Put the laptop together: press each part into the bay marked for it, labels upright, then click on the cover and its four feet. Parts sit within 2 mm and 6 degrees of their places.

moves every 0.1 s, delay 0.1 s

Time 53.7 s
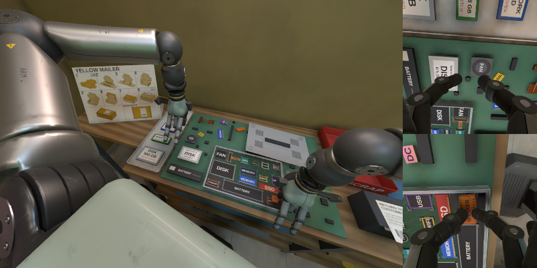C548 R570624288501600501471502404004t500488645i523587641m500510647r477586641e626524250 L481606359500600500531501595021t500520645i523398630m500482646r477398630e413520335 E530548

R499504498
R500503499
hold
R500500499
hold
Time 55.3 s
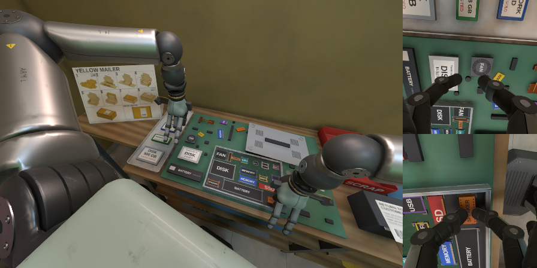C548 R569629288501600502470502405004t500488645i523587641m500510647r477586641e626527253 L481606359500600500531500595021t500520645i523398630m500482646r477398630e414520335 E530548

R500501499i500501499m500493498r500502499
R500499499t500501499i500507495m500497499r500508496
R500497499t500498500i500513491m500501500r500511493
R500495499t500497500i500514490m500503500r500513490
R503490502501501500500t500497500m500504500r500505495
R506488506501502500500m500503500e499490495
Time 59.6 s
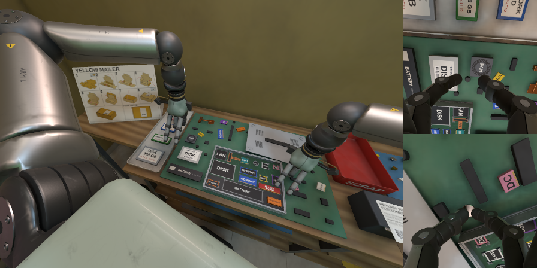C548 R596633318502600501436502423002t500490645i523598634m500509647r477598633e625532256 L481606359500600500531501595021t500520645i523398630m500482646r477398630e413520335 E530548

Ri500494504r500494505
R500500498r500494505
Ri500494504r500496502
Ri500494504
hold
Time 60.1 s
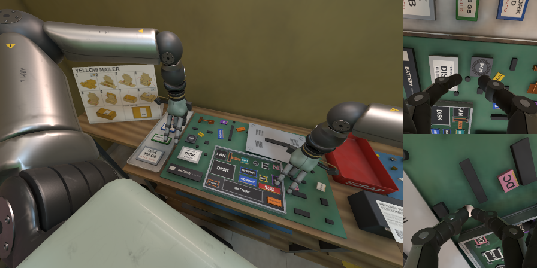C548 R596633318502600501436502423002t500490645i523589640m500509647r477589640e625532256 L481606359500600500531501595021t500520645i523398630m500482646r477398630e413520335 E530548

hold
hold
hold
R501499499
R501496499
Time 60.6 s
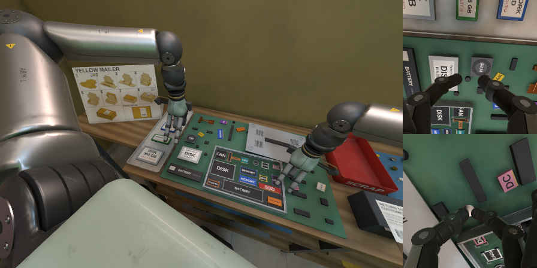C548 R596633318502600501436502423002t500490645i523585642m500509647r477588641e625531256 L481606359500600500531501595021t500520645i523398630m500482646r477398630e413520335 E530548

R501492499
R499488499
R496483500
R492480502
R484486504500498500500
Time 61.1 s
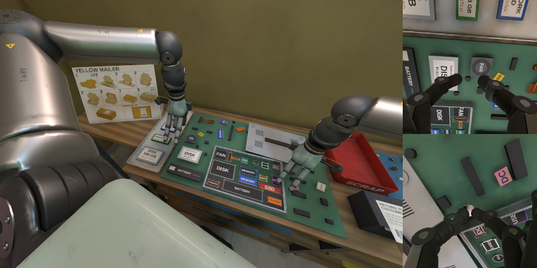C548 R594626319502600501436502423002t500490645i523585642m500509647r477585642e624528256 L481606359500600500531501595021t500520645i523398630m500482646r477398630e413520335 E530548

R477494506500497501500
R468498509500497501500
R462499511500496500500
R459499511500496500500
R459499511500496500500e473493523
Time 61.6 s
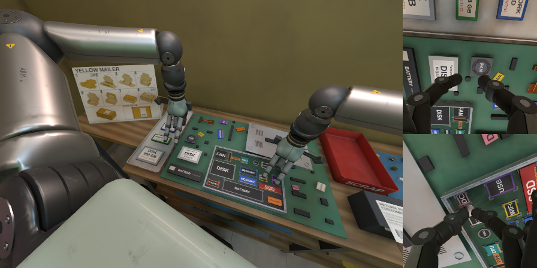C548 R577624324502600501442502419002t500490645i523585642m500509647r477585642e615527266 L481606359500600500531501595021t500520645i523398630m500482646r477398630e413520335 E530548

R465500509501496501500e473488519
R474501507501497501500e479493514
R483502504
R491504502500499500500
R496505500
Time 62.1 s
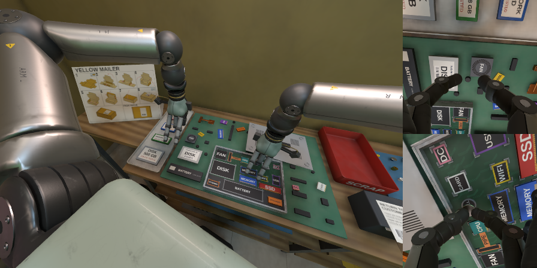C548 R564625328501600501445502416002t500490645i523585642m500509647r477585642e605524273 L481605359500600500531501595021t500520645i523398630m500482646r477398630e414520335 E530548

R499506499
hold
hold
hold
R501503499
R501506499500499500500
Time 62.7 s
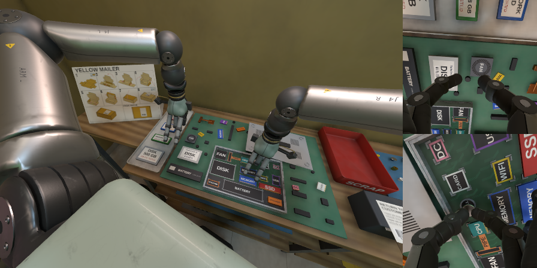C548 R563627328501600501446502416002t500490645i523585642m500509647r477585642e605526274 L481605359500600500531501595021t500520645i523398630m500482646r477398630e413520335 E530548

R501507499
R501506499
R500504498
R500502498
R500502499
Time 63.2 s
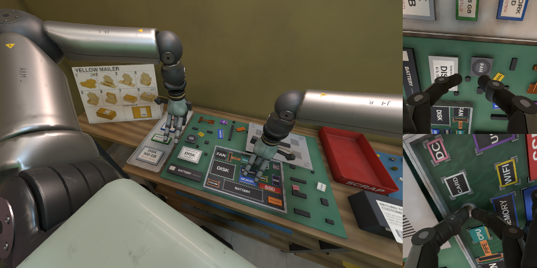C548 R564630328501600501446502416002t500490645i523585642m500509647r477585642e605527274 L481605359500600500531501595021t500520645i523398630m500482646r477398630e413520335 E530548

R500502499
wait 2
Rt500506497i500502499m500491496r500506496
R500501498t500502499i500508494m500496498
R501499498t500498499i500510493m500501499r500512492
R501498499t500497500i500515489m500503500r500516487
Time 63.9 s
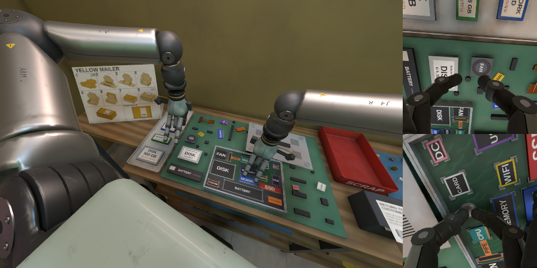C548 R564630328501600501446502416002t500489645i523589640m500509646r477588641e605527274 L481606359500600500531501595021t500520645i523398630m500482646r477398630e414520335 E530548

R500496499t500497500i500512491r500514489
R500495499
R500496498r500506494
Rr500502498
Rr500501499
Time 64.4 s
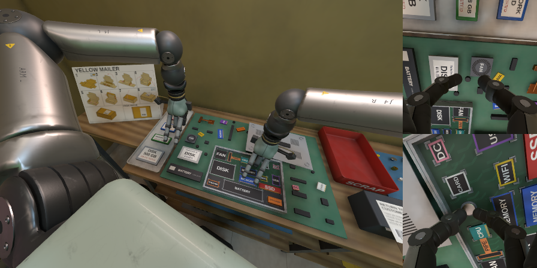C548 R564629328501600501446502416007t500486645i523602629m500512646r477601630e605527274 L481605359500600500531501595021t500520645i523398630m500482646r477398630e413520335 E530548

Rr500503497
Rt500502500m500499500r500502498
Rt500505500m500495500
hold
Rt500505500m500495500
Rt500501500m500499500r500503497
R500501499t500504498i500499501m500494497r500502498
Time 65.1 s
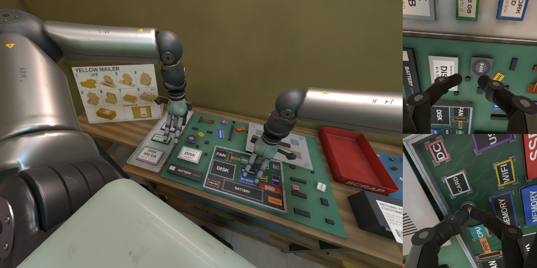C548 R564629328501600501446502416000t500491645i523602629m500507647r477599632e605527274 L481605359500600500531501595021t500520645i523398630m500482646r477398630e413520335 E530548

R500502499t500508497i500497503m500488495r500499500
R500502499t500511495i500493506m500484492r500496503
R501503499t500504498i500492506m500494497r500492506
R501504498t500502499i500493506m500497499r500497502
R500505498t500503499i500497502m500494498r500502498
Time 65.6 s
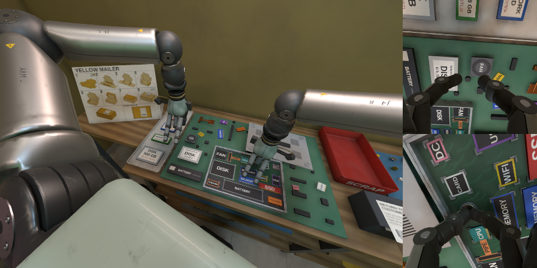C548 R564630328501600501446502416000t500493644i523596635m500506646r477592638e605527274 L481605359500600500531501595021t500520645i523398630m500482646r477398630e413520335 E530548

R500506498t500507497i500496502m500488495
R501507499t500509496i500496503m500485493r500503498
Ri500493504r500502499
R501507498i500493504r500501499
Ri500495503
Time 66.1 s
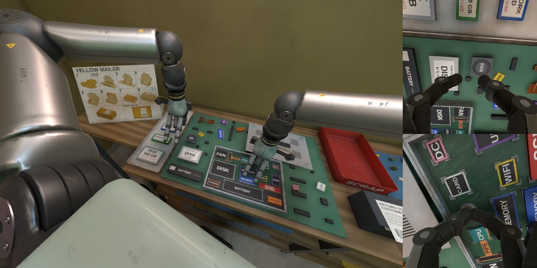C548 R564630329502600502446502416000t500493644i523588640m500506645r477590639e605528275 L481606359500600500531500595021t500520645i523398630m500482646r477398630e414520335 E530548

Ri500495503r500499500
Ri500495502r500498501
R500503498500500500500t500505498i500502499m500490496r500502499
R500499499t500498500i500512492m500499499r500509493
R500496499t500494501i500514492m500506501r500511492
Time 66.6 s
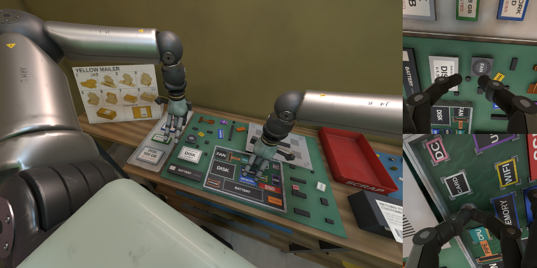C548 R564630329502600502446502416000t500493644i523584643m500506646r477590639e605528274 L481606359500600500531501595021t500520645i523398630m500482646r477398630e414520335 E530548

R500494498t500494501i500513491m500506501r500509493
R501490497501503500500i500511491r500507494
R503487496500506500500
R505487495500511500500r500503497
R507488494500517500500r500504496
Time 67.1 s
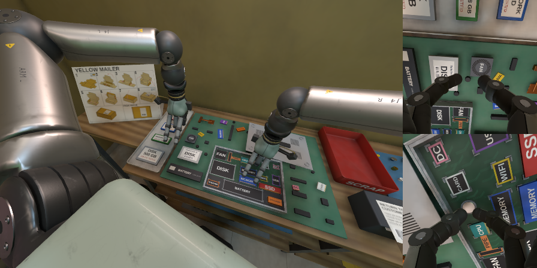C548 R564626328502600502441502419007t500487645i523601630m500512647r477600632e607525272 L481605359500600500531500595021t500520645i523398630m500482646r477398630e413520335 E530548

R510491492500523500500
R512494490500528500500r500503497e507494492
R513497488500531500500e505491492
R513498488500532500500e508497492
R513500489500532500500r500503498e511504492
